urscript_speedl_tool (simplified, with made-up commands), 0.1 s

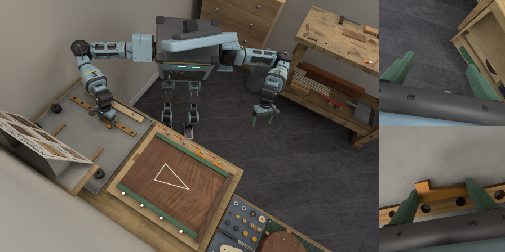R -393 1235 665, -13 97 -20, -86 0 51, 79. L 523 1130 644, 8 90 -42, -98 0 -20, 90. Base. Camera 1267, 8 88 47, 100 -9 0

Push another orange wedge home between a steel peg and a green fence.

right: speedl(in_tool([0.031, 0.001, -0.126, 0.00, 0.00, 0.00]), a=5)
right: rq_move(94)
left: speedl(in_tool([0.000, 0.000, 0.000, 0.00, 0.00, 0.00]), a=5)
left: rq_move(46)
set_base([0.000, 0.000, 0.00])
